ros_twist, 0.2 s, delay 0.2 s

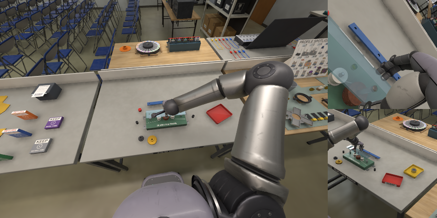R 483 -72 900, 0 0 -100, 100 -1 0, 48, tips 13 6 105, 20 66 105, 6 66 105, -8 35 49. Base. Head -8 55. Camera 124 -11 1450, 57 -8 -82, -14 -99 0

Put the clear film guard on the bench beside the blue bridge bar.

twist: {linear: {x: 0.001, y: 0.001, z: 0.044}, angular: {x: 0.00, y: 0.00, z: 0.00}}
gripper: {position: 0.033}
thumb: {thumb_x: 0.000, thumb_y: 0.000, thumb_z: 0.000}
index: {index_x: 0.000, index_y: 0.000, index_z: 0.000}
middle: {middle_x: 0.000, middle_y: 0.000, middle_z: 0.000}
ring: {ring_x: 0.000, ring_y: 0.000, ring_z: 0.000}
cmd_vel: {linear: {x: 0.000, y: 0.000}, angular: {z: 0.00}}
head: {pan: 0.00, tilt: 0.00}
